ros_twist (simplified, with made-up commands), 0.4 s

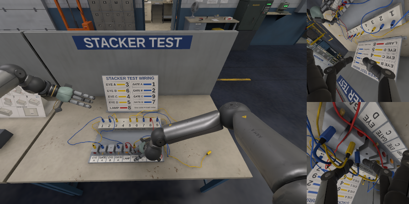R 474 54 87, 54 21 -82, -67 69 -26, 22, tips 0 -20 145, 23 103 129, 0 19 146, -23 101 131. L 615 365 314, 22 -72 -65, 61 62 -49, 23, tips 0 21 145, 23 -102 129, 0 -19 147, -23 -99 133. Base. Head 0 45. Camera 137 3 790, 70 0 -71, 0 -100 0

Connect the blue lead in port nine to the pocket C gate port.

right_twist: {linear: {x: 0.005, y: 0.000, z: -0.009}, angular: {x: 0.00, y: 0.00, z: 0.00}}
right_gripper: {position: 0.022}
right_thumb: {thumb_x: 0.000, thumb_y: 0.000, thumb_z: 0.000}
right_index: {index_x: 0.000, index_y: 0.000, index_z: 0.000}
right_middle: {middle_x: 0.000, middle_y: 0.000, middle_z: 0.000}
right_ring: {ring_x: 0.000, ring_y: 0.000, ring_z: 0.000}
left_twist: {linear: {x: 0.000, y: 0.000, z: 0.000}, angular: {x: 0.00, y: 0.00, z: 0.00}}
left_gripper: {position: 0.023}
left_thumb: {thumb_x: 0.000, thumb_y: 0.000, thumb_z: 0.000}
left_index: {index_x: 0.000, index_y: 0.000, index_z: 0.000}
left_middle: {middle_x: 0.000, middle_y: 0.000, middle_z: 0.000}
left_ring: {ring_x: 0.000, ring_y: 0.000, ring_z: 0.000}
cmd_vel: {linear: {x: 0.000, y: 0.000}, angular: {z: 0.000}}
head: {pan: 0.00, tilt: 0.00}
